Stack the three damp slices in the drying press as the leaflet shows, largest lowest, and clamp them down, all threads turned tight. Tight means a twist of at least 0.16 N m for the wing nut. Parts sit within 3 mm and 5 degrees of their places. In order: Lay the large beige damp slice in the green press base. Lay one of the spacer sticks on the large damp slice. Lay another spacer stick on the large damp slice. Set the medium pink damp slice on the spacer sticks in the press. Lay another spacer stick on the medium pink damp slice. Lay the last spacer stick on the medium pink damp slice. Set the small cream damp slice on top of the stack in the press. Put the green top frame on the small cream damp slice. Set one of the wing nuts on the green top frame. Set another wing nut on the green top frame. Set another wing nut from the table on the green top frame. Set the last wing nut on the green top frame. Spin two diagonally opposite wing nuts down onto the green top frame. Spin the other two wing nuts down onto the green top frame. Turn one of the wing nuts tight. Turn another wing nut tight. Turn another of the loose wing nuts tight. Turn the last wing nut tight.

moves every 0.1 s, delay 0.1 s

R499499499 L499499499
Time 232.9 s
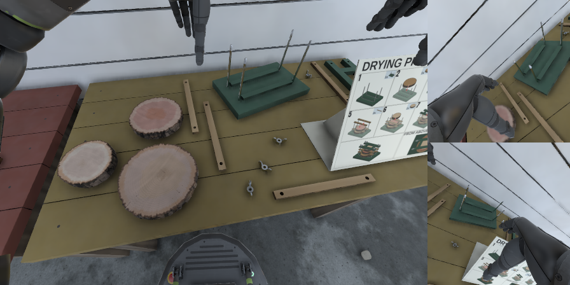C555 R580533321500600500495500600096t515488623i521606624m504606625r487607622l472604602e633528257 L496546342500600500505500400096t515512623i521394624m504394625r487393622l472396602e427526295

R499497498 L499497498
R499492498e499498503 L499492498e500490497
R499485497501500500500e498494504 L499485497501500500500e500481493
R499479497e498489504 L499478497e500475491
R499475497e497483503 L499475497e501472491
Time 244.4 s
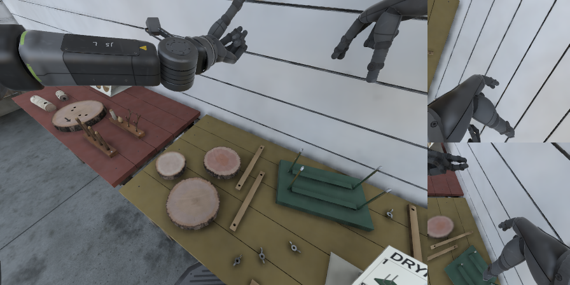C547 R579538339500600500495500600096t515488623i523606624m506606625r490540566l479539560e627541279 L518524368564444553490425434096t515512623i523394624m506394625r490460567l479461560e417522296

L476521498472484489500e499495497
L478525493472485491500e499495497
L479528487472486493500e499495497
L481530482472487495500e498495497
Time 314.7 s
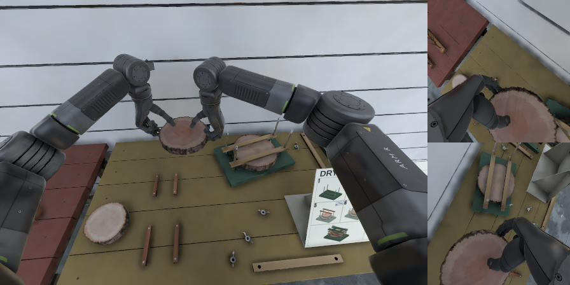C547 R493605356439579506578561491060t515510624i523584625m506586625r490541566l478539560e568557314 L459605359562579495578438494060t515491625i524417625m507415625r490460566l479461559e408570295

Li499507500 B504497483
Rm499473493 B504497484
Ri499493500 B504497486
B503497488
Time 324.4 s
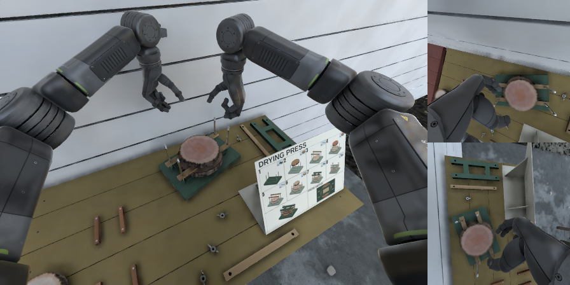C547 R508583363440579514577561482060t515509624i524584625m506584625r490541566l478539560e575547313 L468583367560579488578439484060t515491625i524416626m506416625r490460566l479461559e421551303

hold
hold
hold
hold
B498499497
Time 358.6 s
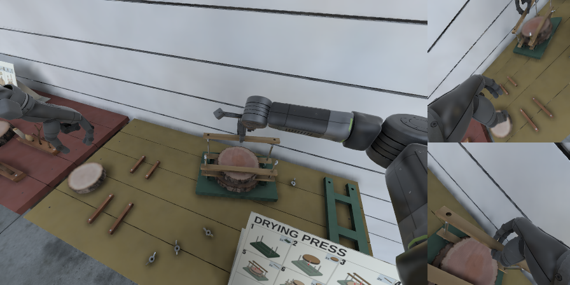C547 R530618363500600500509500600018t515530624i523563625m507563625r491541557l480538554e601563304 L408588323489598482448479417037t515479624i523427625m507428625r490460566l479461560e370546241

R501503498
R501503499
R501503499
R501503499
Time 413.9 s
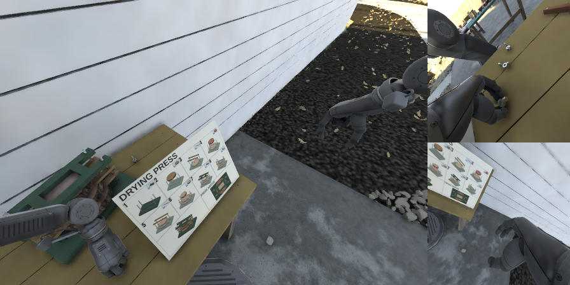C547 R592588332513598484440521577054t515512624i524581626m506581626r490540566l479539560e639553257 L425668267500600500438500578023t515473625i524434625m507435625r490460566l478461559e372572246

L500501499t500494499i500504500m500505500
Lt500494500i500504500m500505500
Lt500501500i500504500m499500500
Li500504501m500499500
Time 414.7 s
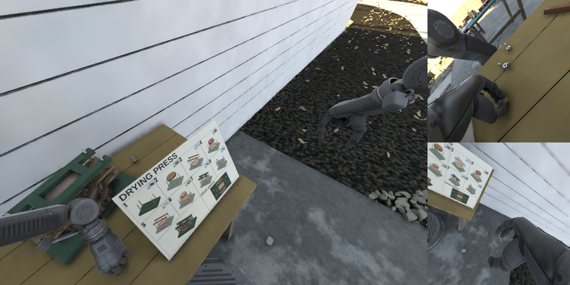C547 R592588332513598484440521577054t515512624i524581626m506581626r490540566l479539560e639553257 L425668266500600500438500579013t515470624i524442626m506441625r490460566l478461559e371572246

Lt502484495i499506498l501499497e501512490
Li499507498r500500497e501512489
Lt501486496m500506497r500500497l500500498e501511490
Lt500487496l500500498e501511489
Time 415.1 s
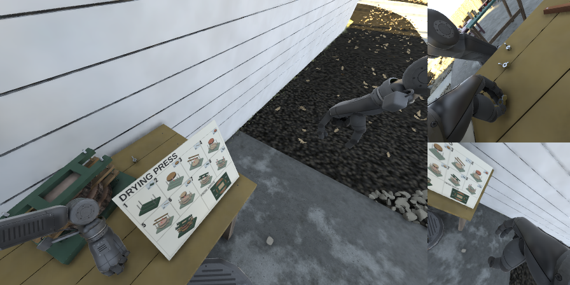C547 R592588332513598484440521577054t515512624i524581626m506581626r490540566l479539560e639553257 L425668266500600500438500579009t516466624i524441625m505443625r490460562l479460556e372575243

Lr500500497l500500498e502513488
Le502513488
Lr500499497l500499498e503514488
Le503514488
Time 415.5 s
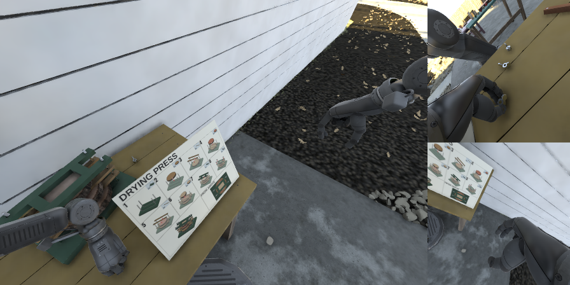C547 R592588332513598484440521577054t515512624i524581626m506581626r490540566l479539560e639553257 L425668266500600500438500578009t516466624i524442625m506443625r490460559l479460554e372579239

Le504514488
Lt499487496r499499499l500499498e505516487
Le507518486
Le508519485
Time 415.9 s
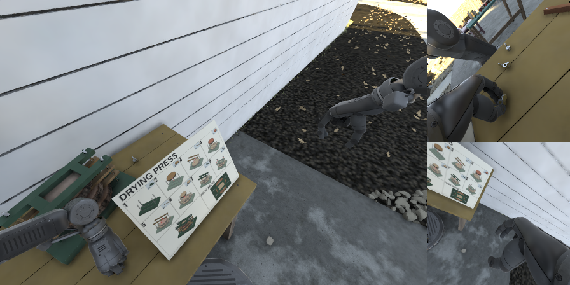C547 R592588332513598484440521577054t515512624i524581626m506581626r490540566l479539560e639553257 L425668266500600500438500579009t516466624i524442625m506443625r490459557l478459552e374585234

Lr500499499e509520485
Le511522484
Le513524484
Le516526483
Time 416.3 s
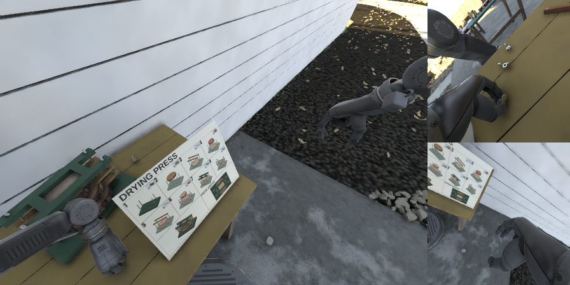C547 R592588332513598484440521577054t515512624i524581626m506581626r490540566l479539560e639553257 L425668266500600500438500579009t515466624i524442625m506443625r490458556l478458551e377592228

L500500501e518527483
L499495500e512517488
L499488500500498501500e503503494
L496479502500493501500e494490495
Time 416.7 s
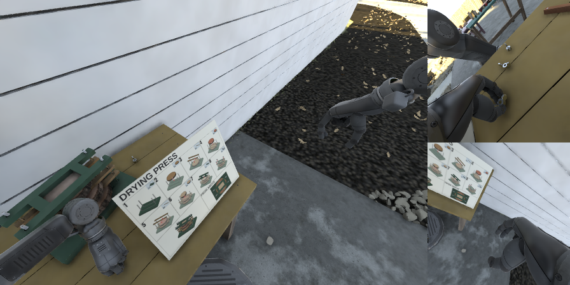C547 R592588332513598484440521577054t515512624i524581626m506581626r490540566l479539560e639553257 L425668266501600500438501579009t515466624i524441625m506443625r490458556l478458551e383601222

L492472503500487500500
L488468504500480500500t498488496i498507497r500499500
L485468505500473500500
L483469506500469500500e489473475
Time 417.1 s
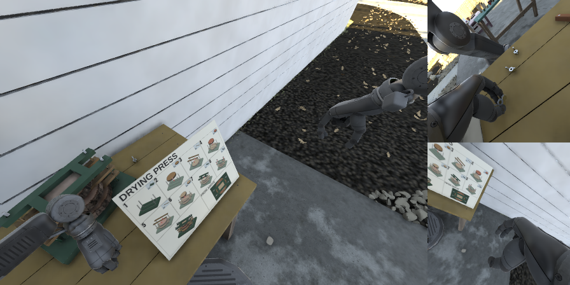C547 R592588332513598484440521577054t515512624i524581626m506581626r490540566l479539560e639553257 L422658267500600500426500568009t515466624i524442625m506443625r490457556l478458551e379595218

L482470506500467500500e496481470
L481471506500466500500
L481471506500466500500
L481471507500466500500
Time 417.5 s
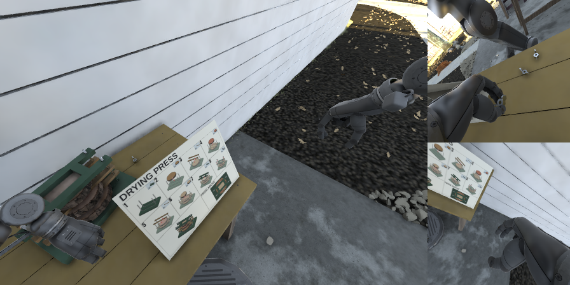C547 R592588332513598484440521577054t515512624i524581626m506581626r490540566l479539560e639553257 L416646269500600500404500529009t514466624i524442625m506442625r490457556l478458551e377587207

L481471507500466500500e518514471
L481471507500466500500e519516475
L482472506500467500500
L481471507500467500500
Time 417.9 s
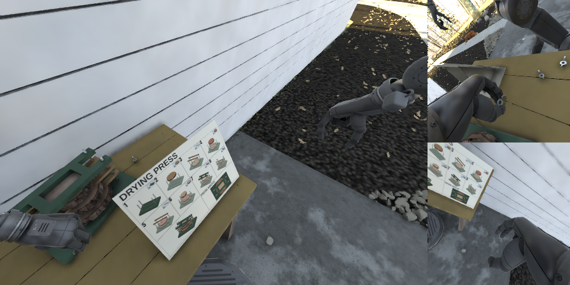C547 R592588332513598484440521577054t515512624i524581626m506581626r490540566l479539560e639553257 L408635272500600500402500482009t514466624i524442625m506442625r490457556l478458551e384591196

L481471507500467500500
L481471507500466500500
L482472507500466500500
L482472506500466500500
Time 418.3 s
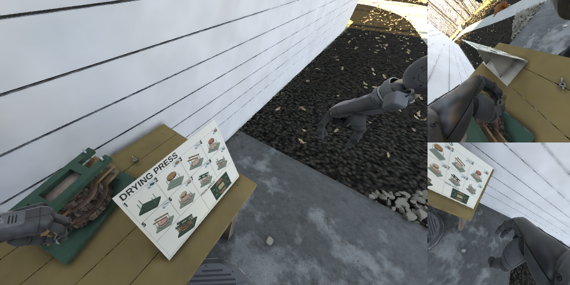C547 R592588332513598484440521577054t515512624i524581626m506581626r490540566l479539560e639553258 L401623274500600500420500440009t514466624i524442625m506442625r490457556l478458551e389594189

L482472507500466500500
L481473507499466500500
L481475508499467500500
L478482508500467500500
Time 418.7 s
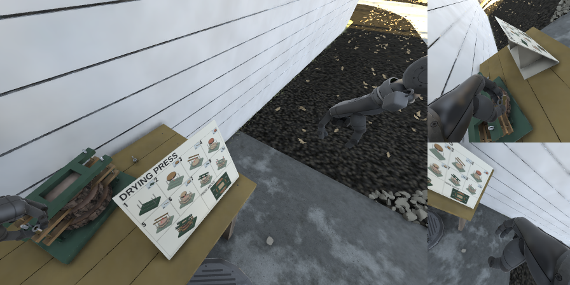C547 R592588332513598484440521577054t515512624i524581626m506581626r490540566l479539560e639553258 L393612276500600500456500410009t514466624i524442625m506442625r490457556l478458551e391594187

L476489509500466500500
L473498510500466500500
L471504511500466500500e498498501
L469509511500466500500
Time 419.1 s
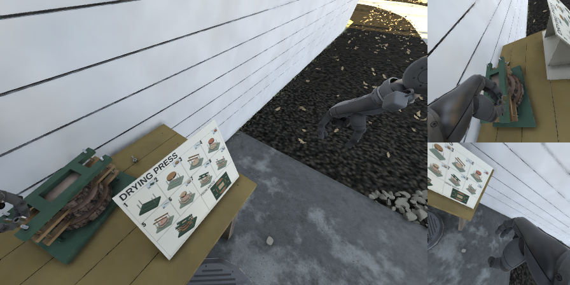C547 R592588332513598484440521577054t515512624i524581626m506581626r490540566l479539560e639553258 L384607279500600500501500400009t514466624i524442625m506442625r490457556l478458551e391594188

L468510510500466500500
L469510511500466501500
L469510511500466501500
L470510511500466500500
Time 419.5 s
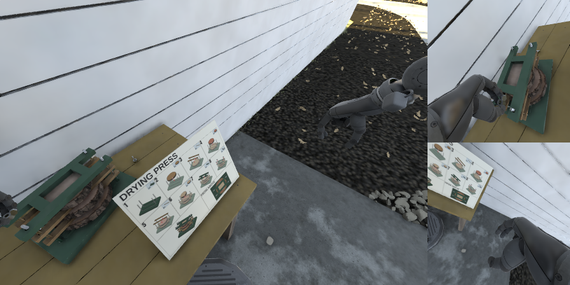C547 R592588332513598484440521577054t515512624i524581626m506581626r490540566l479539560e639553258 L373611282501600500541500409009t514466624i524442625m506442625r490457556l478458551e389594190

L470510511500467500500
L471509510500469500500
L474508509500472501500e487493520
L480506507500478501500e489493516
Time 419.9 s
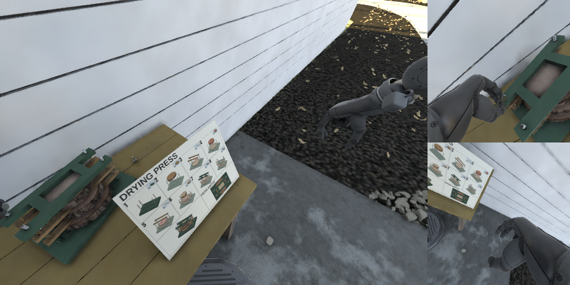C547 R592588332513598484440521577054t515512624i524581626m506581626r490540566l479539560e639553257 L360615286500600500577500436009t514466624i524442625m506442625r490457556l478458551e384594198

L487504505500485500500e492494512
L493502503500492500500
hold
hold
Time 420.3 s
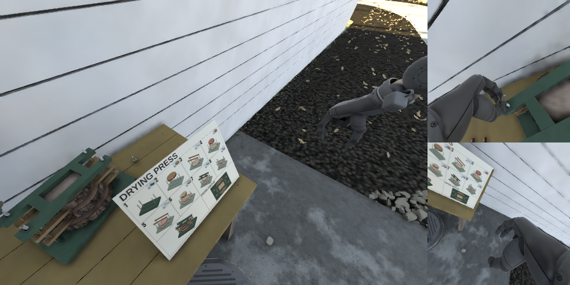C547 R592588332513598484440521577054t515512624i524581626m506581626r490540566l479539560e639553257 L353617288500600500592500460009t514466624i524442625m506442625r490457556l478458551e381592203

hold
hold
L502502500
L504505500
L503506501
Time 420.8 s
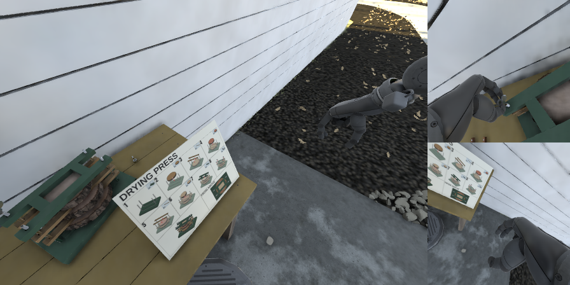C547 R592588332513598484440521577054t515512624i524581626m506581626r490540566l479539560e639553257 L353618288500600500592500461009t514466624i524442625m506442625r490457556l478458551e381592203

L501505501
L500504501
L500504500
L500504500
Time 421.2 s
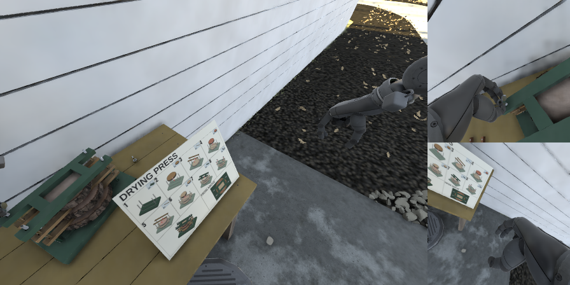C547 R592588332513598484440521577054t515512624i524581626m506581626r490540566l479539560e639553257 L353620288500600500592500461009t514466624i524442625m506442625r490457556l478458551e382592203

L501504500
hold
hold
hold
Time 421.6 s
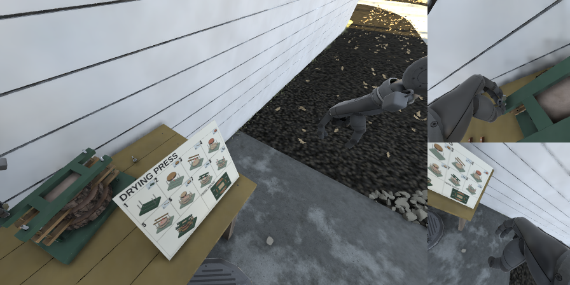C547 R592588332513598484440521577054t515512624i524581626m506581626r490540566l479539560e639553257 L354622288500600500592500461009t514466624i524442625m506442625r490457556l478458551e382593202

L501502500
L501504500
L500505500t500489497m500508497
L500504500500502500500
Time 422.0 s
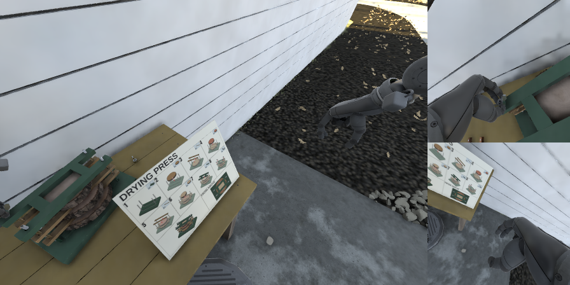C547 R592588332513598484440521577054t515512624i524581626m506581626r490540566l479539560e639553257 L354623288500600500592500461009t514466624i524442625m506442625r490457556l478458551e382593202

L501502500500513500500
L501500500500527500500
L501500500500541500500
L501500499500549500500
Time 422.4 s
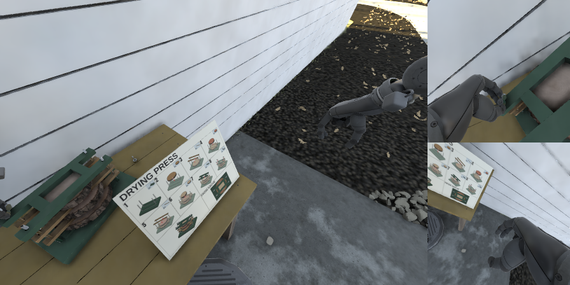C547 R592588332513598484440521577054t515512624i524581626m506581626r490540566l479539560e639553257 L353623288500600500580500441009t515466624i524441625m506443625r490457556l478458551e384593199

L501500499500552500500
L500501500500552500500i498509497
L500501500500552500500
L500501500500553500500
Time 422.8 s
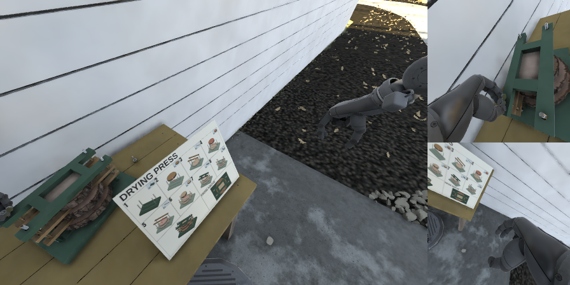C547 R592588332513598484440521577054t515512624i524581626m506581626r490540566l479539560e639553257 L353624288500600500524500403008t515465624i523441625m506443625r490457556l478458551e384589193

L500501500500553500500
L500500500500550500500
L500500500500533500500
L500500500500515500500
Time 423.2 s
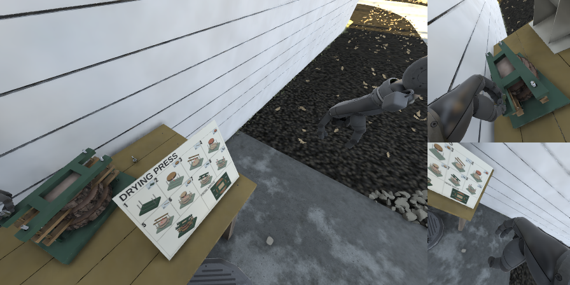C547 R592588332513598484440521577054t515512624i524581626m506581626r490540566l479539560e639553257 L353623288500600500457500410009t515466624i523441625m506443625r490457556l478458551e378584201

Lt497489497i499509497m500506497
hold
L500500499
Lt499494498i499504498m500503498
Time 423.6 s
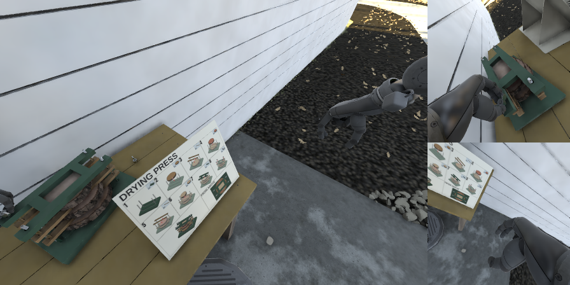C547 R592588332513598484440521577054t515512624i524581626m506581626r490540566l479539560e639553257 L353623289500600500452500412009t514466624i524441625m506443625r490457556l478458551e377583203

Lt501500500i499500500m500501500
L500499499t501501500i499499500m500499500
L500498500t501502500i500498500m500499500
L501497500t500502500i500498500m500498500
Lt500503500i500498500m500498500
L501493500t500508500i500491500m500490500r500502503l500501503
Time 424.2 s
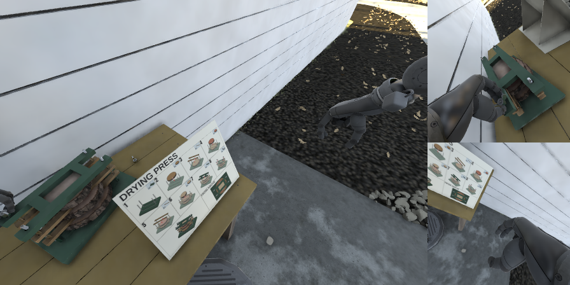C547 R592588332513598484440521577054t515512624i524581626m506581626r490540566l479539560e639553257 L353623288500600500452500412013t515467625i524438625m506441625r490457556l478458551e377583203

L500488500t500509500i500491500m500487499r500501503
L500481501i500494500r500502506l501502506
L501476501m500496500l500501504
L501478501m501501501l500500503
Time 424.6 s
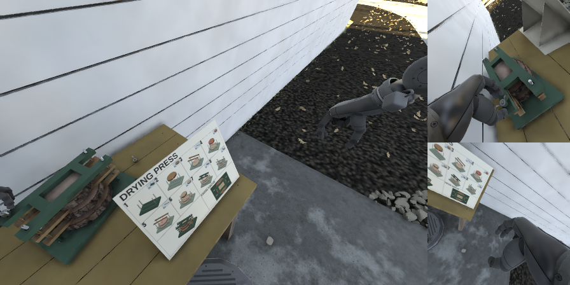C547 R592588332513598484440521577054t515512624i524581626m506581626r490540566l479539560e639553257 L353619288500600500452500412032t515476625i524429625m506428625r490458560l478459554e376582204

Lr500500502l500500502
L500496501r500500502
L500499501r500500502
Lr500500502l500500501
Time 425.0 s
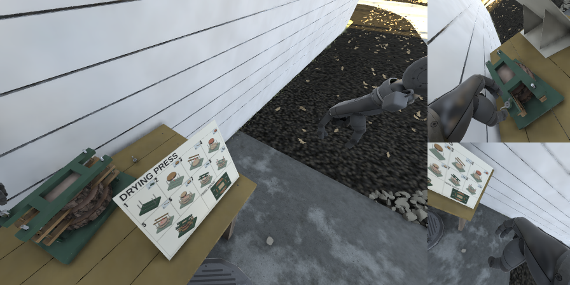C547 R592588332513598484440521577054t515512624i524581626m506581626r490540566l479539560e639553257 L353614288500600500452500412033t515477625i524429625m507429626r490459564l478460558e376581204

hold
hold
L501499501r500501501l501501501
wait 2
L501492501
L501485501
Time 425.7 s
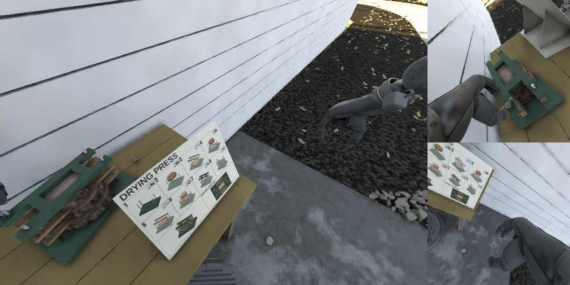C547 R592588332513598484440521577054t515512624i524581626m506581626r490540566l479539560e639553257 L353614288500600500452500412033t515477625i524429625m507429626r490460566l479461560e376581204

L501479501
L501476501e496491502
L501477501
L501481500
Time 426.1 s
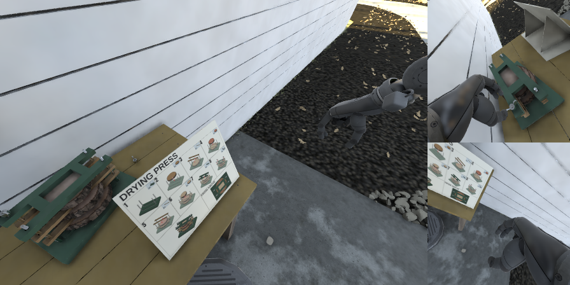C547 R592588332513598484440521577054t515512624i524581626m506581626r490540566l479539560e639553257 L353605289500600500452500412033t515477625i524429625m507429626r490460566l479461560e375579205

L500489500
L500495501
hold
hold
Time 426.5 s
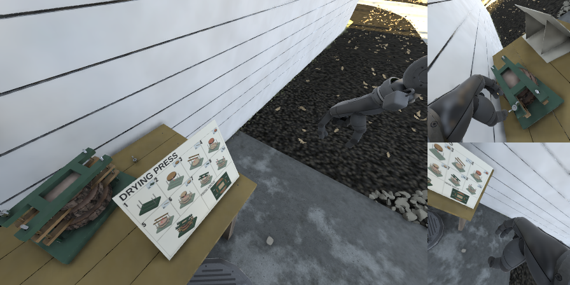C547 R592588332513598484440521577054t515512624i524581626m506581626r490540566l479539560e639553257 L353601289500600500452500412033t515477625i524429625m507429626r490460566l479461560e374577206

hold
B501492500
B502478500
B503464501
B504453501
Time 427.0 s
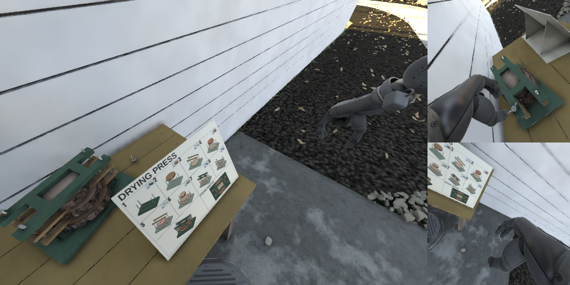C547 R593587332514598484440521577054t515512624i524581626m506581626r490540566l479539560e642553258 L354602289501600500452500412033t515477625i524430625m507429626r490460566l479461560e377577206

B505446501
B505444501
B505449501
B504457501
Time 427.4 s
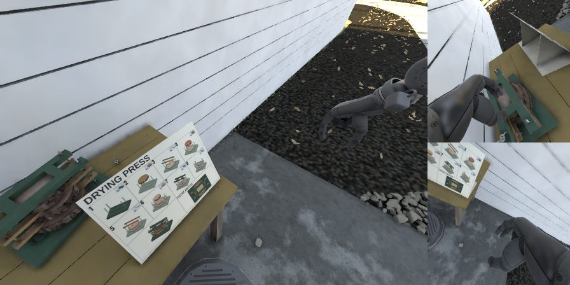C547 R593588332513598484440521577054t515512624i524581626m506581626r490540566l479539560e642553258 L354601289500600500452500412033t515477625i524430625m507429626r490460566l479461560e377577206

B503470501
B501485501
hold
hold
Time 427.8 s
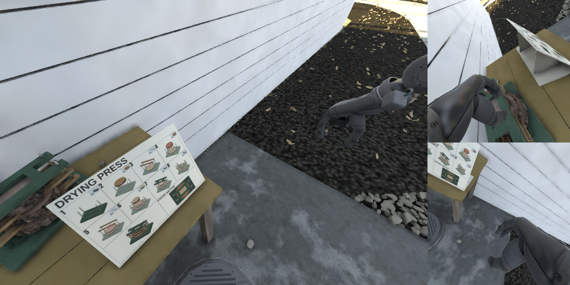C547 R591588332512598483440521577054t515512624i524581626m506581626r490540566l479539560e637553257 L352601288499600500452500412033t515477625i524430625m507429626r490460566l479461560e371577205

hold
hold
hold
hold
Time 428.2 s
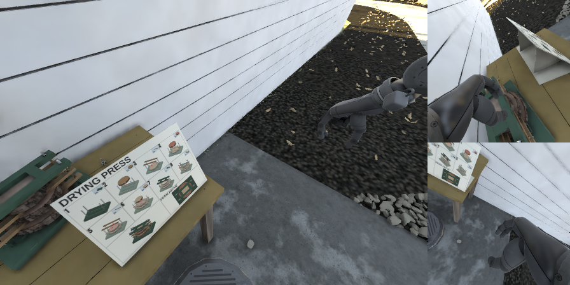C547 R592587332513598484440521577054t515512624i524581626m506581626r490540566l479539560e641553258 L354602289500600500452500413033t515477625i524430625m507429626r490460566l479461560e375577206

hold
hold
hold
L503504496500499500500t500503500i500496500m500497500
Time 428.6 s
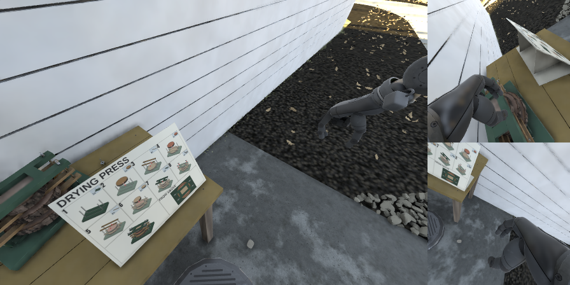C547 R592588332513598484440521577054t515512624i524581626m506581626r490540566l479539560e639553257 L353601288500600500452500412033t515477625i524430625m507429626r490460566l479461560e374577206

L508509490500498500500t500508500i500492500m500492500
L514518481500496500500
L518525474500495500500
L523532466500493500500
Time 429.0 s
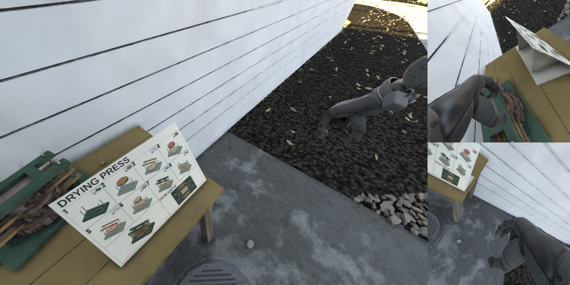C547 R592588332513598484440521577054t515512624i524581626m506581626r490540566l479539560e639553257 L356605285500600500454500411046t515483625i524423625m507423626r490460566l479461560e377581201

L525536461500492500500
L527539459500492500500e542526456
L527539460500492500500e545521457
L528539460500492499500e551524463
